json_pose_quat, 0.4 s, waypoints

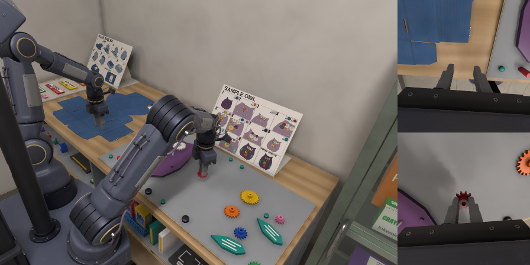R 499 -201 94, 0 0 -100, -42 -91 0, 18. L 375 332 112, 0 0 -100, 0 -100 0, 38. Base. Camera -141 -694 799, 65 53 -55, 67 -74 7
{"right": {"position": [0.499, -0.201, 0.094], "rotation": [0.000, -0.976, 0.217, 0.000], "gripper": 0.018}, "left": {"position": [0.375, 0.332, 0.112], "rotation": [0.001, -1.000, 0.001, 0.001], "gripper": 0.038}, "base": [0.000, 0.000, 0.000]}

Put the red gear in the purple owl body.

{"right": {"position": [0.531, -0.054, 0.094], "rotation": [0.001, -0.973, 0.232, 0.000], "gripper": 0.000}, "left": {"rotation": [0.000, -1.000, 0.001, 0.001]}}
